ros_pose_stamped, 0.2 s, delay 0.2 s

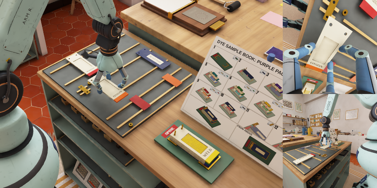R 393 38 77, 1 0 -100, 100 0 1, 64, tips 0 -51 147, 30 18 146, -29 18 147. Base. Camera -174 -639 880, 53 48 -70, 70 -72 3
pose: {position: {x: 0.3928, y: 0.0378, z: 0.0773}, orientation: {x: 0.706, y: 0.708, z: 0.004, w: 0.001}}
gripper: {position: 0.0643}
thumb: {thumb_x: 0.0000, thumb_y: -0.0509, thumb_z: 0.1472}
index: {index_x: 0.0302, index_y: 0.0180, index_z: 0.1461}
middle: {middle_x: -0.0292, middle_y: 0.0184, middle_z: 0.1468}
base: {forward: 0.0000, left: 0.0000, turn_left: 0.000}

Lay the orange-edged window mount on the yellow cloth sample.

pose: {position: {x: 0.4060, y: -0.0631, z: 0.0843}, orientation: {x: 0.707, y: 0.708, z: 0.001, w: 0.004}}
gripper: {position: 0.0494}
thumb: {thumb_x: 0.0000, thumb_y: -0.0388, thumb_z: 0.1459}
index: {index_x: 0.0300, index_y: 0.0108, index_z: 0.1451}
middle: {middle_x: -0.0287, middle_y: 0.0109, middle_z: 0.1456}
base: {forward: 0.0000, left: 0.0001, turn_left: 0.000}
